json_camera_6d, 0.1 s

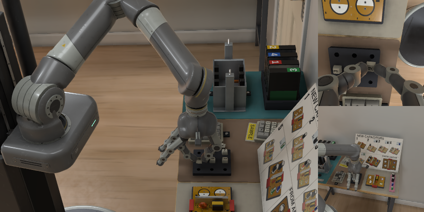R 119 149 1590, 8 77 63, -99 1 11, 10, tips 0 -18 176, 30 114 165, 0 15 178, -30 113 167. Camera 1180, -7 -78 -63
{"arm": {"position": [0.119, 0.149, 1.590], "rotation": [-0.078, 0.632, -0.771, -0.994, 0.012, 0.110], "gripper": 0.010, "thumb": [0.000, -0.018, 0.176], "index": [0.030, 0.114, 0.165], "middle": [0.000, 0.015, 0.178], "ring": [-0.030, 0.113, 0.167]}}

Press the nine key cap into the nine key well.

{"arm": {"position": [0.131, 0.122, 1.613], "rotation": [-0.078, 0.632, -0.771, -0.994, 0.010, 0.109], "gripper": 0.000, "thumb": [0.000, -0.017, 0.175], "index": [0.030, 0.114, 0.165], "middle": [0.000, 0.012, 0.176], "ring": [-0.030, 0.118, 0.162]}}
